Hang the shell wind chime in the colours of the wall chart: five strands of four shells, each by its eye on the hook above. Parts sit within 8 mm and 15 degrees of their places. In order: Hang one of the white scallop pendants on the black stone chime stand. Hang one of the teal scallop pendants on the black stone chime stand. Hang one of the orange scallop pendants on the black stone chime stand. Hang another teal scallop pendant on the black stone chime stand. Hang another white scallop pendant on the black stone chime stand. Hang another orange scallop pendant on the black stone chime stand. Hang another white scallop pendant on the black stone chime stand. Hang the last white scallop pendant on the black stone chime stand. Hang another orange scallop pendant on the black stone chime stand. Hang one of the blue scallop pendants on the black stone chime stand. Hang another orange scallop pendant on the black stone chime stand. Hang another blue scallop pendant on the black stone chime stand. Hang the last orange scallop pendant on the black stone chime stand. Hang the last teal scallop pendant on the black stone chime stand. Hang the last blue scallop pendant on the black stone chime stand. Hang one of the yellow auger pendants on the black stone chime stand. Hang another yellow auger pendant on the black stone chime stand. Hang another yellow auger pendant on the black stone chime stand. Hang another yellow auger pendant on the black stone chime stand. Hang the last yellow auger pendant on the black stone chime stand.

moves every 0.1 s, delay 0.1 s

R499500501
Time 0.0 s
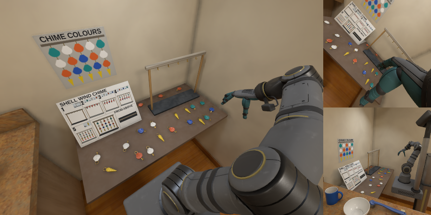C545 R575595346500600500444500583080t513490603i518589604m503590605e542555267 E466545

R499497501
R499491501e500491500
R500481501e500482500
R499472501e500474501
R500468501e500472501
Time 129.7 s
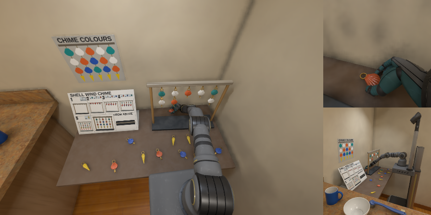C549 R521703417439579503505500600024t514512604i513561605m505536560e542622326 E493549

Rt500505500m500500498
hold
R502495500
R504487500
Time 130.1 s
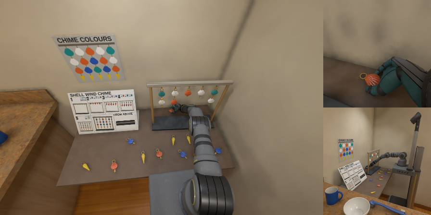C549 R521703417439579503505499600023t513513604i513561606m505536558e542622326 E493549

R510477496500501502500
R516471490500504505500
R523467480500509510500
R527466470500516514500
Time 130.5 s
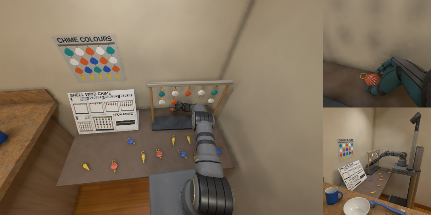C549 R525696415437577505507499600023t513513605i513561606m505536558e544615326 E493549

R528465463500522516500
R526467460500527515500
R522468461500529513500
R518470464500531511500
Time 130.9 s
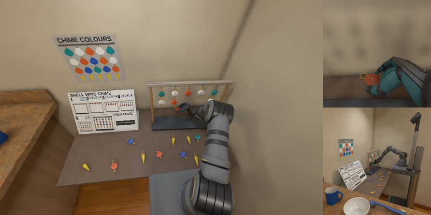C549 R533684404428566523533502595023t513513605i513561606m505536558e554595322 E493549

R515469466502533510500
R514468468503535510500
R513467469507537509500
R513466469510538509500
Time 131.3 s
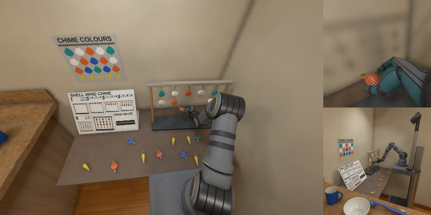C549 R539672393437555555569506572023t513513605i513561606m505536558e551576313 E493549

R513465469515538509500
R514463468519538508500
R515462468524537507500
R517461468529536505500
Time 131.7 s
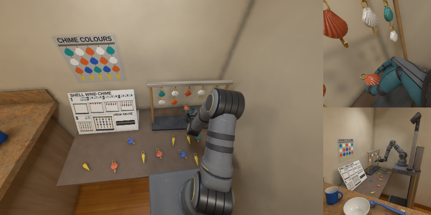C549 R544660384460539583591504542023t513513605i513561606m505536558e546570310 E493549

R522460471530531503500
R528459476528525501500
R532462486522516500500
R530470497514509501500
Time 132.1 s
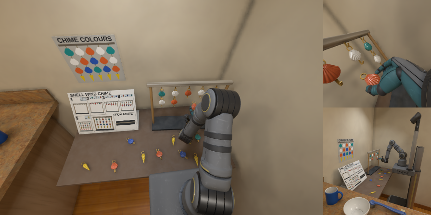C549 R554645375492506600600499508023t513513605i513561606m505536558e543570310 E493549

R524480504
R513490505503501501500
hold
hold
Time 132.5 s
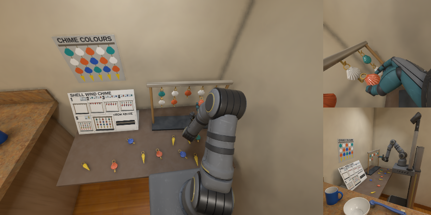C549 R560639376495499600600500505023t513513605i513561606m505536558e545568308 E493549

R501499500
hold
R501500500
R500502503501501500500
R499503506502501500500
R499504507
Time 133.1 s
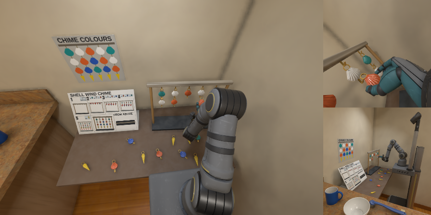C549 R560639376495499600600500505023t513513605i513561606m505536558e545568308 E493549

R499505508
R500506507
R500507508
R500509507
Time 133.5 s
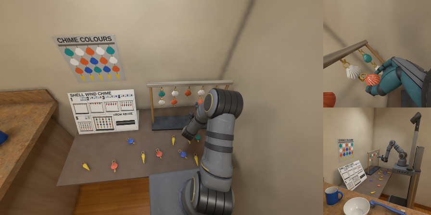C549 R560641379496497600600500504023t513513605i513561606m505536558e545571311 E493549

R500510507499499501500
R499509508496499500500
R499508510493500500500
R499505511491500500500
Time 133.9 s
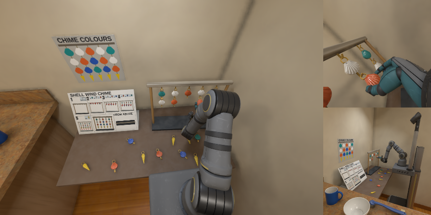C549 R560644381495498600600500505023t513513605i513561606m505536558e545573313 E493549

R500504512490500500500
R500503511491500500500
R500502510492500499500
R500501506494500500500
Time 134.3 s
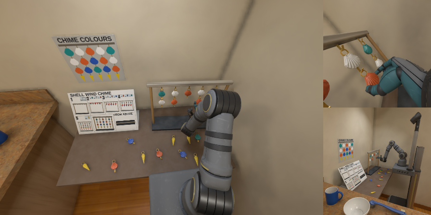C549 R559646385496510599600500504023t513513605i513561606m505536558e544571311 E493549

Rt500505499i501495499
R500500501499500500500t499504499i500496499m500501500
Rt499501500i499499500m500500505
Rt499503501i499498501
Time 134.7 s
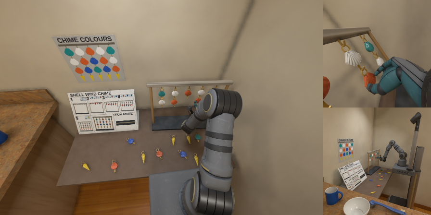C549 R559647386496514599600500504015t513519604i513556605m505537558e544571311 E493549

Rt500503501i500498501
Rt500500501i500501500
Rt500493500i500510500
Rt500487500i500516500
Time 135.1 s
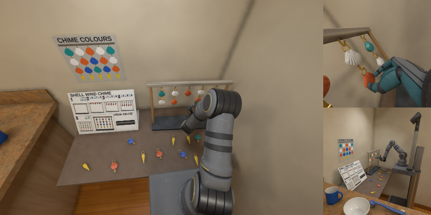C549 R559647386496514599600500504012t513521605i513555606m506536562e544571311 E493549

hold
hold
hold
hold
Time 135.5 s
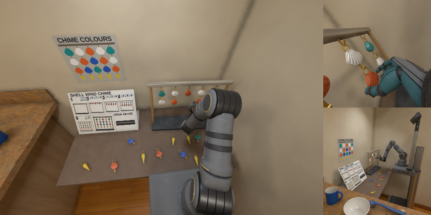C549 R559647386496514599600500504032t512508605i513571606m505536562e544571311 E493549

R500499493499500500500
R500498484498501500500
R502500473492506500500
R506504466485512500500
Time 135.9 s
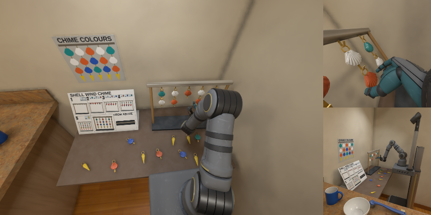C549 R559647384496515599600500504033t513508605i513571606m505536562e544570310 E493549

R512510463476519500500
R518516462471523502500
R524522461468524505500
R527525459467524508500
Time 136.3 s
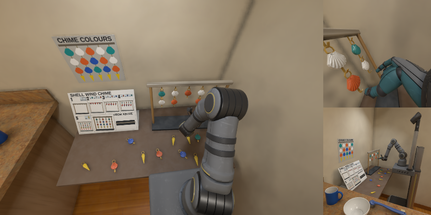C549 R563650372513536592599499486033t513508605i513571606m505536562e542564304 E493549

R530528456468523511500
R531530455469524513500
R531533454472524515500
R531536455474526517500
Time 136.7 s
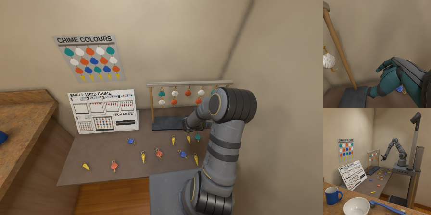C549 R573660357530568567592499461033t513508605i513571606m505536562e544561300 E493549

R531540456476527518500
R530544458478528518500e534522513
R527546463481525517500
R524547469485522515500
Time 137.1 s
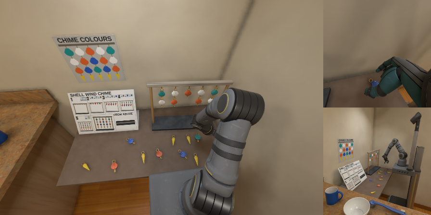C549 R584674341530589535576500435033t513508605i513571606m505536562e552565303 E493549

R519542477490516511500
R514536485494511508500
R508524492
hold
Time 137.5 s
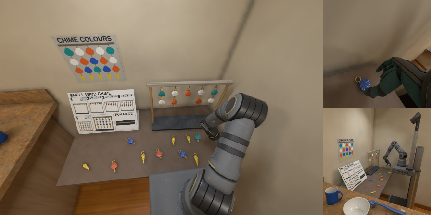C549 R591690331521597515559500419033t513508605i513571606m505536562e563576308 E493549

hold
hold
R501509501499500500500
R502519502499501500500
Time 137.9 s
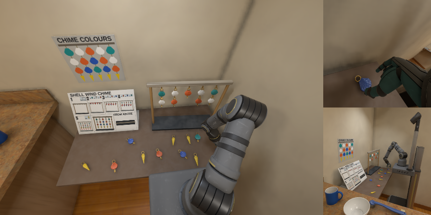C549 R591692330520597515558500419033t513508605i513571606m505536562e564577309 E493549

R502526503
R502525502
R502520502
R502514501
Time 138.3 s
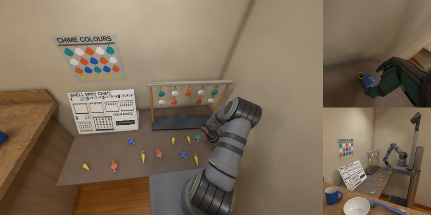C549 R592699331520597513557499418033t513508605i513571606m505536562e565583312 E493549

R501509501
hold
hold
hold
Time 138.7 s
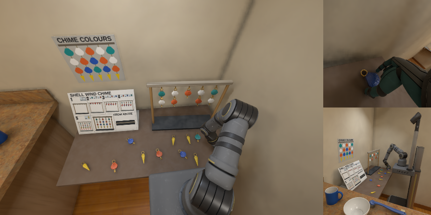C549 R592703331520597514557500418033t513508605i513571606m505536562e565586314 E493549

Rt500503500i500498500
Rt500505500i500496500
Ri500496500
Ri500496500
Rt500504500i500495500
Rt500504500i500495500
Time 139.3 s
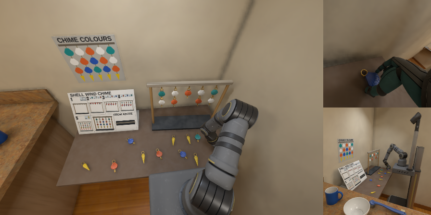C549 R592703331520597514558500418028t513510605i513567606m505536562e565586314 E493549

Rt500504500i500494500
Rt500504500i500494500
Rt499500500i500498500
Rt500505499i501496499m500500499
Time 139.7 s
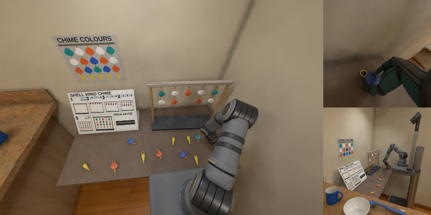C549 R592703331520597514558500418024t513512605i513561606m505536562e565586314 E493549

Rm500500498
Rt500506499i500495499m500500497
Rm500500497
hold
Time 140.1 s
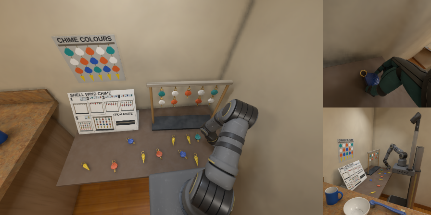C549 R592703331520597514558500418024t513512604i513560605m506536560e565586314 E493549

Rm500500498
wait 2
R499490499
R497478500500499499500
R490460503502496496500
